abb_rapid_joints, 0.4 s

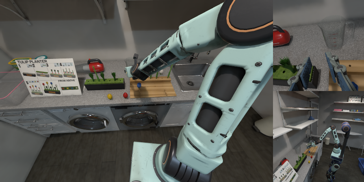R joints 21 22 52 130 33 -25 138, 562 245 213, 76 34 -56, 41 -91 0, 36. Torso joints 429. Base. Camera -3 142 651, 64 6 -77, 9 -100 0
MoveAbsJ [20.7,21.6,51.7,129.9,32.9,-25.2,138.3], vmax, fine, tool0;
g_MoveTo 35.9;
Set_torso [429.3];
Set_base [0.0,0.0,0.0];

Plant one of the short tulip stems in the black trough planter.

MoveAbsJ [29.8,23.8,50.4,132.3,27.9,-28.9,142.2], vmax, fine, tool0;
Set_base [0.1,0.0,0.0];
